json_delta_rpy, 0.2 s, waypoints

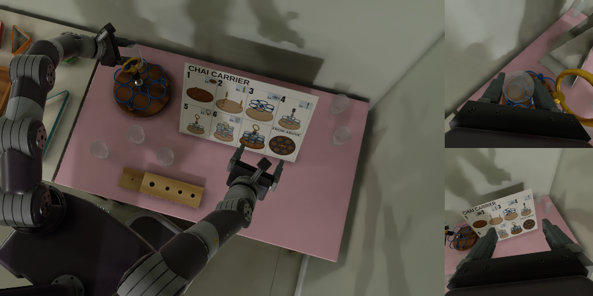R 486 -199 427, 75 14 -64, 18 -98 0, 94. L 602 364 167, 58 -43 -69, -59 -80 0, 58. Base. Camera 229 -270 1510, 20 15 -97, 58 -82 0

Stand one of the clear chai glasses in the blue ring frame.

{"right": {"position": {"x": 0.2, "y": 0.0, "z": -0.1}}, "left": {"position": {"x": 0.1, "y": -0.6, "z": -3.4}, "grip": 0.56}}
